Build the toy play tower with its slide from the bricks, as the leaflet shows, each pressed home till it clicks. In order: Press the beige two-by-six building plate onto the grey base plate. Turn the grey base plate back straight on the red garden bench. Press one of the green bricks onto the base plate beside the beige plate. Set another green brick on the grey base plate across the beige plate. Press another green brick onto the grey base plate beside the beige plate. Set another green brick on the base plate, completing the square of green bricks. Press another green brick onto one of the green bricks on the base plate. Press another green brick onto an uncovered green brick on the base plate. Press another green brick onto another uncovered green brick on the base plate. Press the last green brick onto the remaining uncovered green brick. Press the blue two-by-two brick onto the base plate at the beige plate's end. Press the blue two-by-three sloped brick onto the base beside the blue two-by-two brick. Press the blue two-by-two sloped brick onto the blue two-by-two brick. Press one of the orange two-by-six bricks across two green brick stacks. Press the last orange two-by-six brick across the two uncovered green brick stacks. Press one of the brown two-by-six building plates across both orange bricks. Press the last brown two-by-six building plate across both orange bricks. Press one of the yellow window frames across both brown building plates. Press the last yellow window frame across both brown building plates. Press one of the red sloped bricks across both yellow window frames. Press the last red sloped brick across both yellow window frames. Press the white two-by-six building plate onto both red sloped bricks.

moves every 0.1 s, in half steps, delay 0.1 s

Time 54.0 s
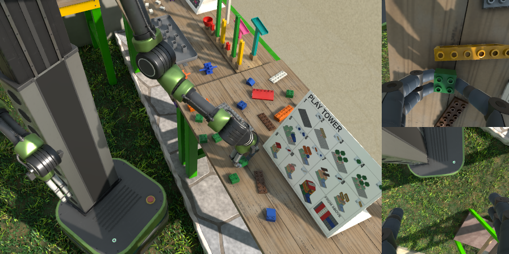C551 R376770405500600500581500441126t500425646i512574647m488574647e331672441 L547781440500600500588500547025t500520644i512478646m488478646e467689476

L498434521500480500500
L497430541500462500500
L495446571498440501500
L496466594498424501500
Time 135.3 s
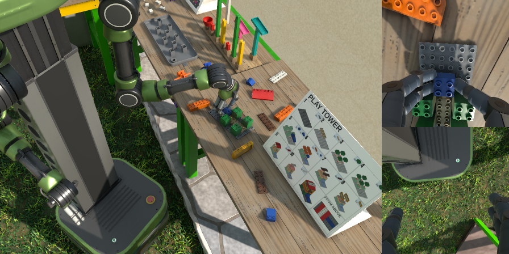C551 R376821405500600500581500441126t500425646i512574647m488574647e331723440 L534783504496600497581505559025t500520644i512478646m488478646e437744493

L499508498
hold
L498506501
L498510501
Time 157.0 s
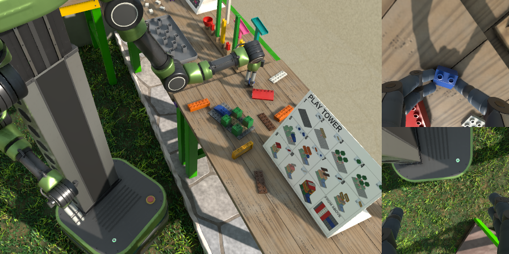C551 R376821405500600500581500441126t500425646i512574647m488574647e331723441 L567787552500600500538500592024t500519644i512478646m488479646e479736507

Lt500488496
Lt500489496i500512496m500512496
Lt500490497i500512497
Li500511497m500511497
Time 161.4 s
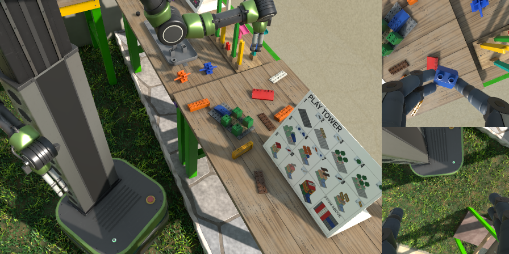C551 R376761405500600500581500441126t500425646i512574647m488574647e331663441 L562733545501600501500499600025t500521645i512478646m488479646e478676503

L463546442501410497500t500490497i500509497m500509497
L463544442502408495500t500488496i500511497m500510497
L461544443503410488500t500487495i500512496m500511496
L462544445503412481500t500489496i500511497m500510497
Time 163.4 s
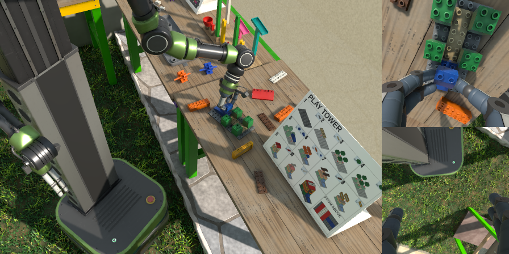C551 R376761405500600500581500441126t500425646i512574647m488574647e331663441 L534773502501600508439506421025t500521645i512478646m488480646e467681498

Li500507498m500506498
Lt500493498i500506498
Lt500494498m500505498
hold
hold
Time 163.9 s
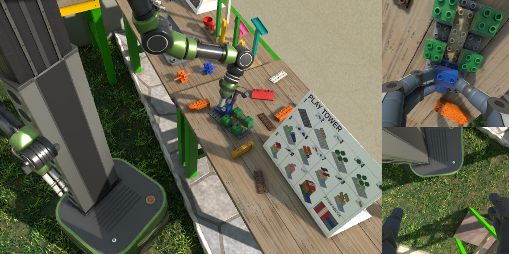C551 R376761405500600500581500441126t500425646i512574647m488574647e331663441 L534773502501600507439506421025t500521645i512478646m488480646e467681498

L496516500497500497500
L494532501493502494500t500493498i500507498m500506498
L496534500
L499522498
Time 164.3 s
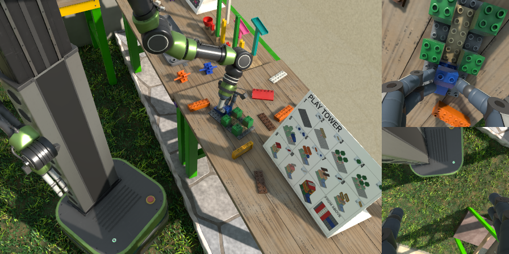C551 R376761405500600500581500441126t500425646i512574647m488574647e331663441 L533778502503600504439505421025t500521645i512478646m488480646e468680498

L500512500
L499506498
L499504498
L499504498
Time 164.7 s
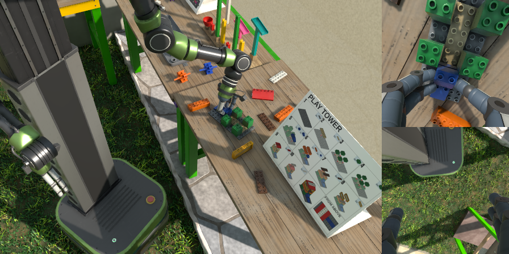C551 R376761405500600500581500441126t500425646i512574647m488574647e331663441 L534780502503600504439505421025t500521645i512478646m488480646e469680499

L497512499
L496518500t500492498i500508498m500507498
L493524499t500490497i500509497m500508497
L493526499t500489496i500511497m500510497
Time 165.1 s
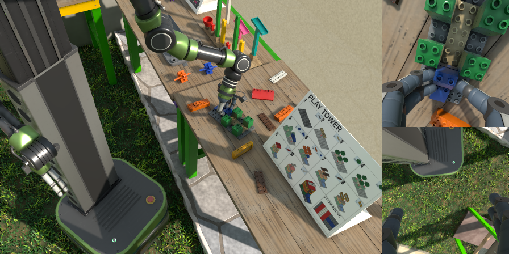C551 R376761405500600500581500441126t500425646i512574647m488574647e331663441 L534781502504600504439506421025t500521645i512478646m488480645e470680499

Lt500487495i500512496m500511497
Lt500483493i500513496m500512497
L497510497t500480492i500515495m500515497
L497500499t500479491i500517495m500517496
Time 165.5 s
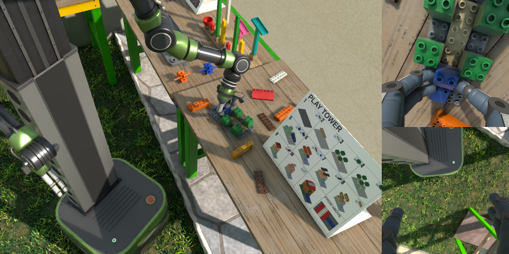C551 R375761405500600500581500441126t500425646i512574647m488574647e331663441 L533782502505600505439507421024t500520644i512478646m488479644e470680499

L499498498t500478490i500518494m500518495
hold
Lt500479491m500517495
L497500499
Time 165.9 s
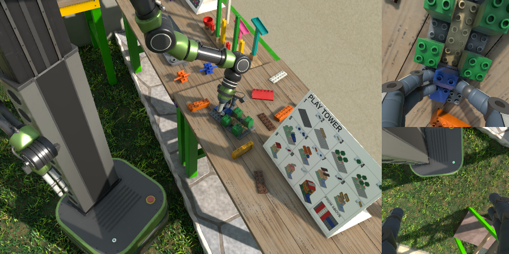C551 R376761405500600500581500441126t500425646i512574647m488574647e331663441 L533781502504600505439506421024t500520644i512478646m488479645e470680499

Lt500480492i500517494m500516495
Lt500485494i500513496m500512496
L499498498t500495498i500504499m500504499
L499494498t500501500i500499500m500499500
L500492500500500500500t500502500i500498500m500498500
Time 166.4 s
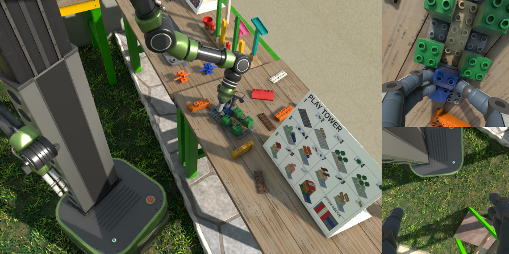C551 R376761405500600500581500441126t500425646i512574647m488574647e331663441 L533781502503600505439506421026t500521644i512477646m488479645e470680499

L500490500t500503500i500497500m500496500
L500478500t500504500i500497500m500495500
L497466499t500506501i500496500m500495501
L497458499t500506501m500496501
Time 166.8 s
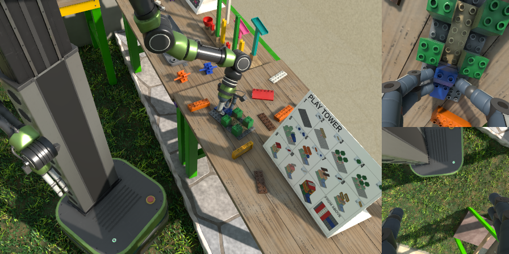C551 R376761405500600500581500441126t500425646i512574647m488574647e331663441 L533778502503600505439506421034t500525644i512473646m488474645e468681498

L498458501
L498472501
L500486500m500499500
hold
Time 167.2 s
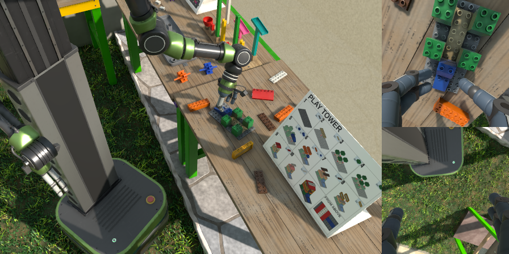C551 R376761405500600500581500441126t500425646i512574647m488574647e331663441 L533772502504600505439506421040t500529645i512472646m488472646e465681498

hold
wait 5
L513492514498500501500t500509500i500491500m500491500
L526486528495500502500t500515500i500485500m500485500
L539488542494500505500i500487500
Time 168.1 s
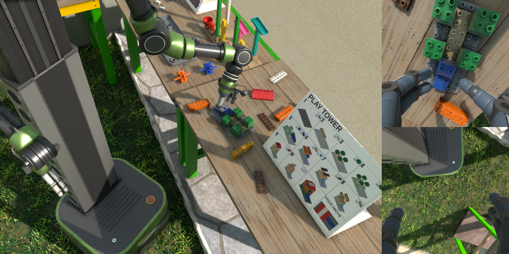C551 R376761405500600500581500441126t500425646i512574647m488574647e331663441 L535772503503600504439505421049t500534645i512468647m488468646e468681499

L542498545492500506500t500508500m500492500
L533512534
L516524517
L502522504
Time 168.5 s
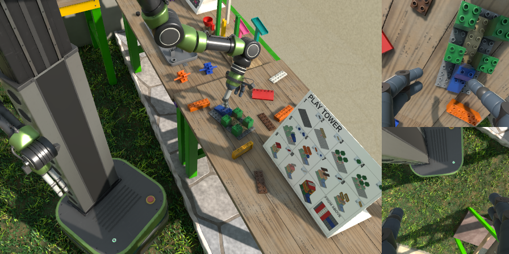C551 R376761405500600500581500441126t500425646i512574647m488574647e331663441 L542772510500600500439500421070t500544645i512458646m488457646e479676504

hold
L496506500
L497510499
L497518499
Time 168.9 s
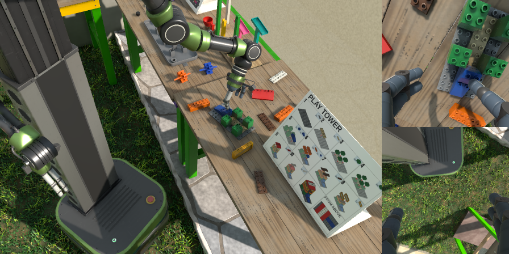C551 R376761405500600500581500441126t500425646i512574647m488574647e331663441 L541775510500600500439500421070t500544645i512457646m488457646e481675504

L497526499
L494530501
L493536499t500498501
L490542498t500498502
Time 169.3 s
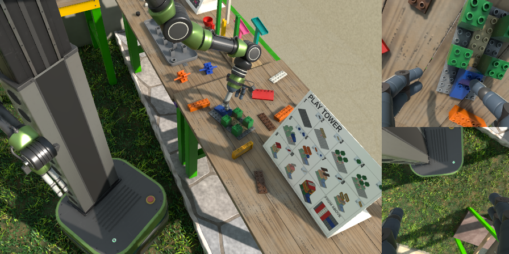C551 R375761405500600500581500441126t500425646i512574647m488574647e331663441 L542776510500600498439498421071t500546644i512457646m488457646e485673506

L490546498
L488546499t500498503
L490542498
L495524498t500498504
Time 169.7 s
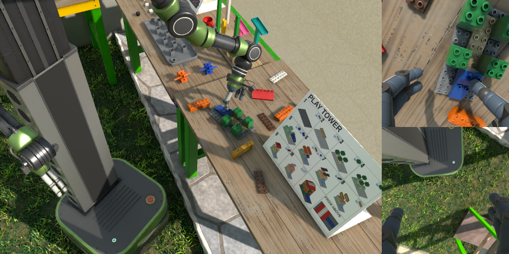C551 R375761405500600500581500441126t500425646i512574647m488574647e331663441 L542777510498600494439494421070t500545644i512457646m488457646e489671507

L498500501t500498504
L500478500
L499462498t500497502
L499462498t500499500
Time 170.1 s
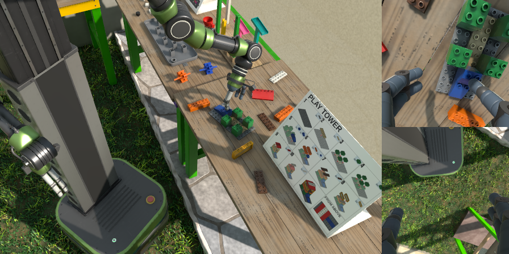C551 R376761405500600500581500441126t500425646i512574647m488574647e331663441 L542775510499600497439497421069t500543647i512457646m488457646e481675504

L495476498t500501498
hold
hold
hold
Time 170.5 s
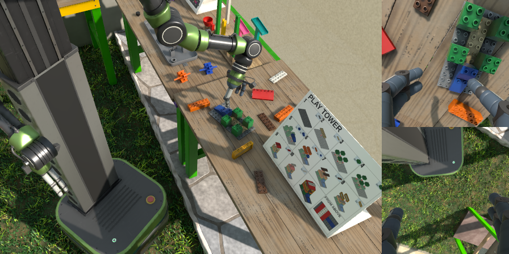C551 R376761405500600500581500441126t500425646i512574647m488574647e331663441 L541771510500600500439500421069t500544646i512457646m488457646e478677503

hold
hold
L483498501500486500500t500508500i500492500m500492500
L467496504500472500500
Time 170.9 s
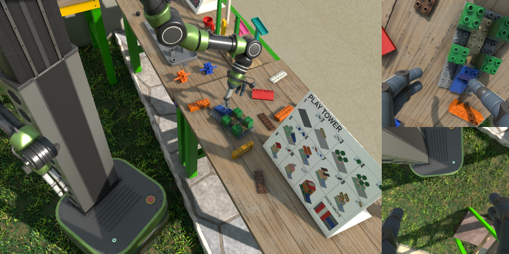C551 R376761405500600500581500441126t500425646i512574647m488574647e331663441 L542771510500600500439500421070t500544646i512457646m488457646e477677503

L444496508500456500500i500493500
L431496512500444500500
L416498514500432500500
L409500513500424500500
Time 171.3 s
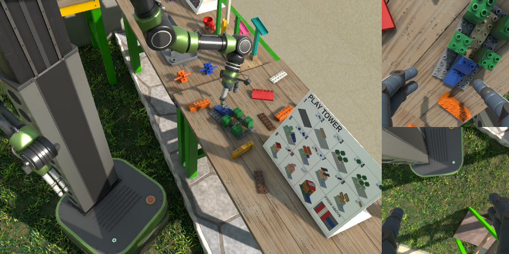C551 R376761405500600500581500441126t500425646i512574647m488574647e331663441 L532770512500600500464500407085t500552646i512449647m488450646e461682500

L405504514500420500500
L407506513500420500500
L415506512500428500500
L430508510500440500500
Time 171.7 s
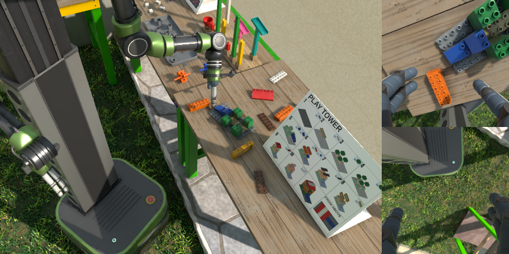C551 R376761405500600500581500441126t500425646i512574647m488574647e331663441 L515771515500600500513500401085t500552646i512449647m488450646e441684492

L449510508502456499500
L465512505502468499500
L481508502
L492504501500492500500
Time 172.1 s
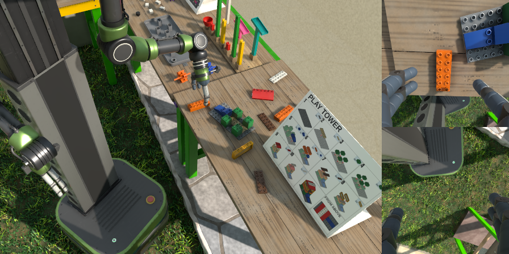C551 R376761405500600500581500441126t500425646i512574647m488574647e331663441 L506773516500600500539500408085t500552646i512449647m488450646e434683487

hold
hold
hold
L499530498t500496500i500504500m500505500
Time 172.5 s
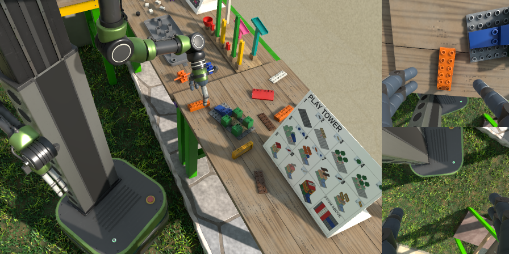C551 R376761405500600500581500441126t500425646i512574647m488574647e331663441 L506773517500600500541500409085t500552646i512449647m488450646e434683487

L498558496t500488500i500512500m500513500
L497570497i500512500
L499560498t500488500i500512500m500512500
L500540500t500488500i500512500m500512500
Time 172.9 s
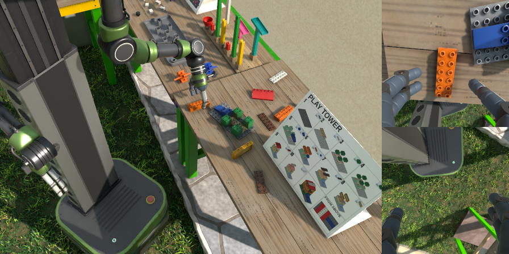C551 R376761405500600500581500441126t500425646i512574647m488574647e331663441 L505783516500600500541500409064t500541646i512460647m488461646e438684490

L500522500t500488500i500512500m500512500
Lt500488500i500512500m500512500
Lt500488500i500512500m500512500
L500500500t500497499i500502500m500502500
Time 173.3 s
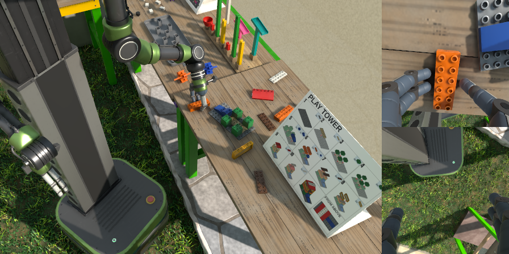C551 R376761405500600500581500441126t500425646i512574647m488574647e331663441 L505787516500600500541500409036t500527646i512473647m488474647e439684491

Lt500487495i500510497m500510497
Lt500477490i500518494m500518494
Lt500470486i500524491m500524491
Lt500472487m500524491
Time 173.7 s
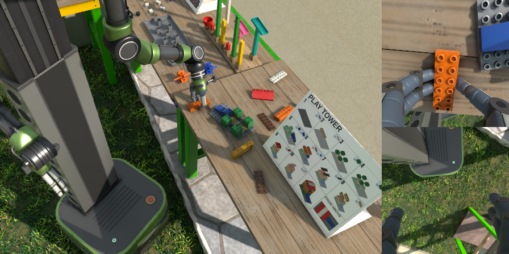C551 R376761405500600500581500441126t500425646i512574647m488574647e331663441 L505787516500600500541500409026t500521644i512478646m488478646e439684491

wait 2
L499494498
L499488498
L499480498
L500470500
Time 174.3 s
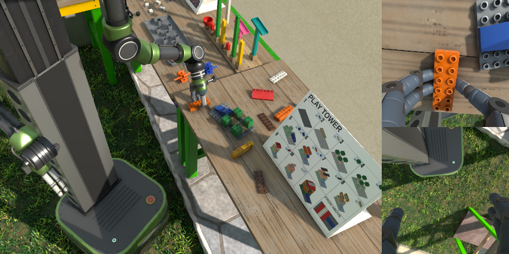C551 R376761405500600500581500441126t500425646i512574647m488574647e331663441 L505786516500600500541500409025t500520644i512478646m488478646e438684490

L500458500500502500500
L503446497500508500500
L515438484502526499500
L532438468502548499500
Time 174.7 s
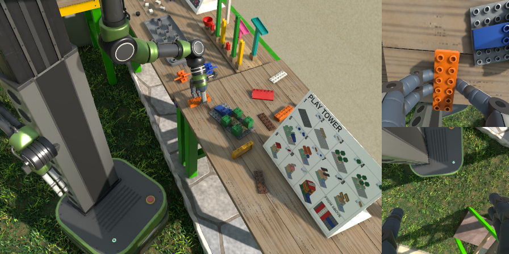C551 R376761405500600500581500441126t500425646i512574647m488574647e331663441 L506778516500600500538500408025t500520644i512478646m488478646e435684488

L554452449502566499500
L571472435502578499500
L580488424502584499500
L585496420502586499500
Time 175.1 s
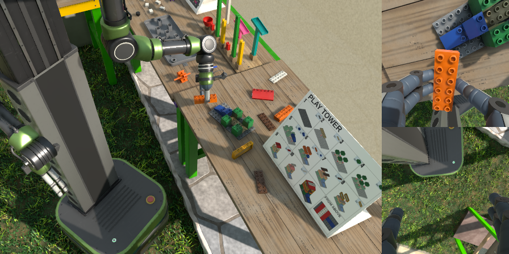C551 R376761405500600500581500441126t500425646i512574647m488574647e331663441 L516770507501600502497502400025t500520644i512478646m488478646e443684493

L585498420502586499500
L583498421502584499500
L572500430503576501500
L559502441503564501500
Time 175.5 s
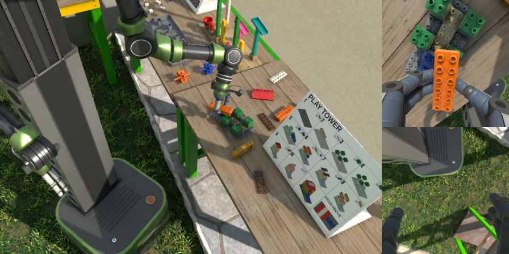C551 R376761405500600500581500441126t500425646i512574647m488574647e331663441 L531770492503600503446504416025t500520644i512478646m488478646e461682495

L544506456502548499500
L528508470500534500500
L515506484500518500500
Lt500474488i500524491m500524490
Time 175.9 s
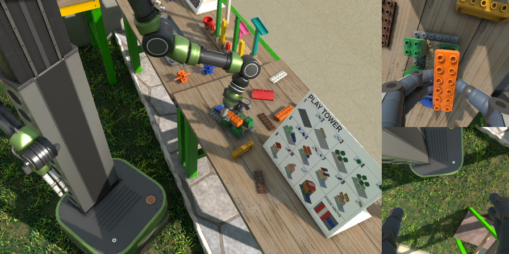C551 R376761405500600500581500441126t500425646i512574647m488574647e331663441 L538771484503600503424504435025t500520644i512478646m488478646e472680493

hold
hold
L498508501
L498516501500502500500
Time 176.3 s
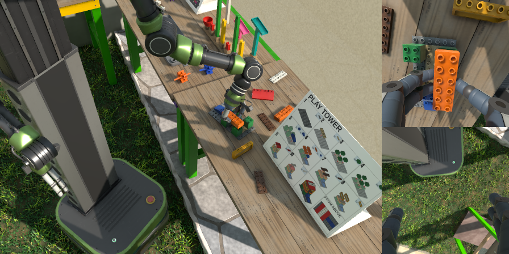C551 R376761405500600500581500441126t500425646i512574647m488574647e331663441 L539772484503600503423504436025t500520644i512478646m488478646e472679493

L500516500
L500514500
L497510499
L497506499
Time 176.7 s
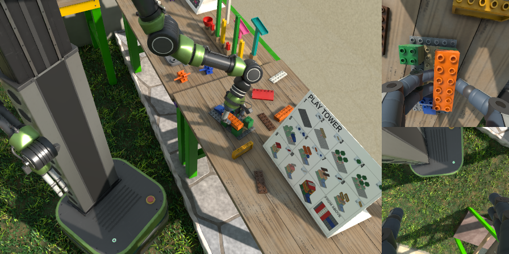C551 R376761405500600500581500441126t500425646i512574647m488574647e331663441 L539775484503600503423504437025t500520644i512478646m488478646e474679493

L498504501
L498506501
L498512501
L496522500
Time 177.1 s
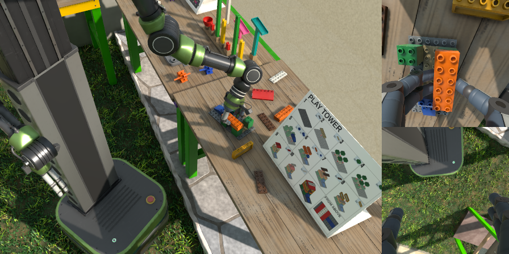C551 R376761405500600500581500441126t500425646i512574647m488574647e331663441 L539775484503600503423504437025t500520644i512478646m488478646e475678493

L494528501
L492534501
L490538502t500473488i500523492m500523492
L489544500
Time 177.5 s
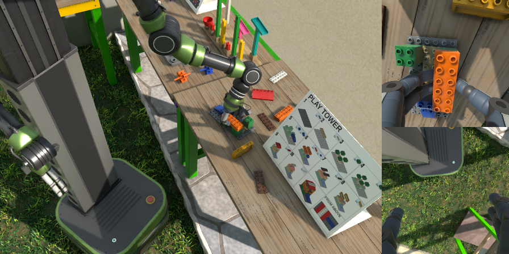C551 R375761405500600500581500441126t500425646i512574647m488574647e331663441 L539777484504600503423505437025t500520643i512478646m488478645e476678493

L489538500501500502500
L492524501
L500494500t500483492i500516494m500517494
L500478500t500519510i500488506m500489506
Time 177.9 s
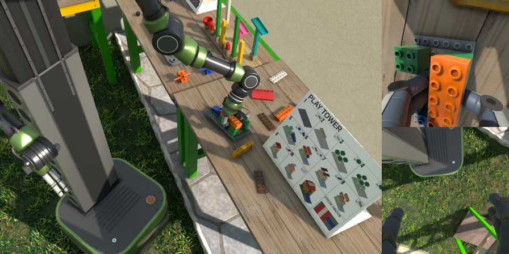C551 R376761405500600500581500441126t500425646i512574647m488574647e331663441 L538782484504600504423505437000t500500636i512494641m488494641e477678493

L499476498t500524511
Lt500527510i500489504
Lt500517504
Lt500509502i500499500
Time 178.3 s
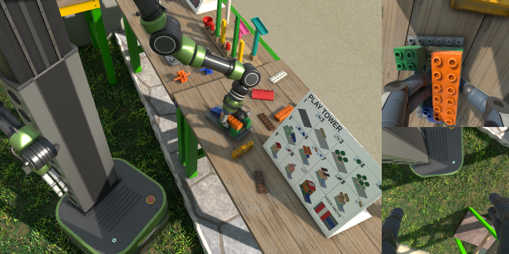C551 R376761405500600500581500441126t500425646i512574647m488574647e331663441 L538779484504600503423505437028t500527647i512482646m488483647e476678493

Lt500502501
L498492501t500492499
L497480499t500490498
L497472499t500491497
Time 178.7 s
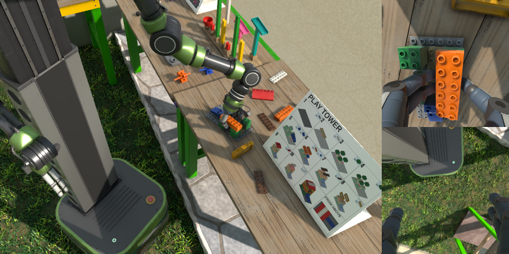C551 R376761405500600500581500441126t500425646i512574647m488574647e331663441 L538778484504600503423505437026t500525647i512481647m488482647e475678493

L497472499t500493498
L498480501t500494498i500502500
L498488501m500501499
Lt500497499i500502500
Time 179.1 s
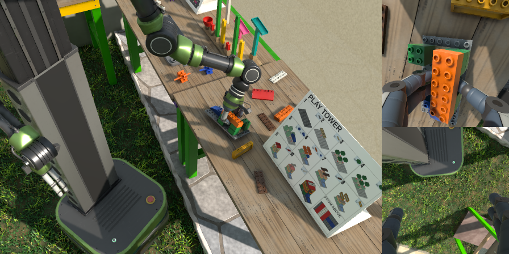C551 R376761405500600500581500441126t500425646i512574647m488574647e331663441 L538774484504600503423505437021t500518645i512481647m488481647e472679493

Li500502499m500502499
Li500502499
Li500502499
L497500497501500497500m500502499
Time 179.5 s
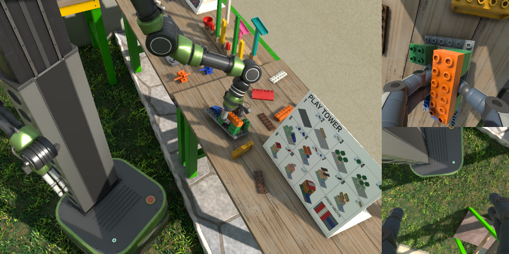C551 R376761405500600500581500441126t500425646i512574647m488574647e331663441 L538774484504600503423505437019t500518645i512482647m488481647e472679493

L496502495505500496500
L493504494507500492500t500499499m500502499
L490504493510500489500t500499500
L488508492511500486500t500501500
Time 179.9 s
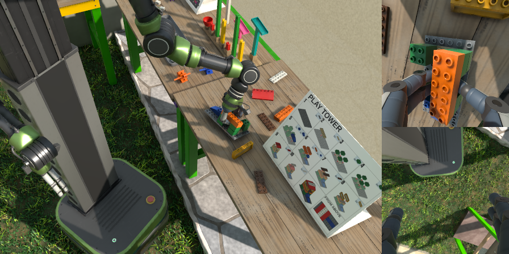C551 R376761405500600500581500441126t500425646i512574647m488574647e331663441 L537775484508599507423510437019t500518645i512482646m488482646e469680493

L488508492512500483500m500502500
L488510492512500483500
L487510491512500483500
L487512491514500483500t500499500
